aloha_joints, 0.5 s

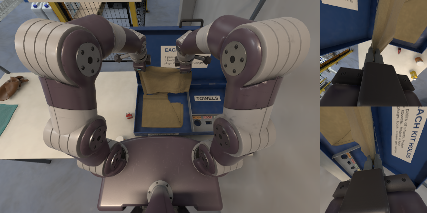R joints -16 11 9 109 -24 34 -53, 480 -125 1170, 36 -14 -92, 93 -3 37, 10. L joints -17 11 12 105 -14 32 -65, 490 89 1173, 38 1 -92, -92 3 -38, 8. Torso joints 806. Base. Head 0 62. Camera 7 0 1662, 47 0 -88, 0 -100 0
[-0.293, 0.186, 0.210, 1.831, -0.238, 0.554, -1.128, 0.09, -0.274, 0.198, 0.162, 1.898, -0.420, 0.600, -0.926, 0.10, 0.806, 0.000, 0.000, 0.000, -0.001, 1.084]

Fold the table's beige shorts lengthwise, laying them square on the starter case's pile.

[-0.284, 0.238, 0.212, 1.783, -0.257, 0.556, -1.082, 0.05, -0.253, 0.283, 0.151, 1.815, -0.388, 0.591, -1.010, 0.05, 0.806, 0.000, 0.000, 0.000, -0.002, 1.084]
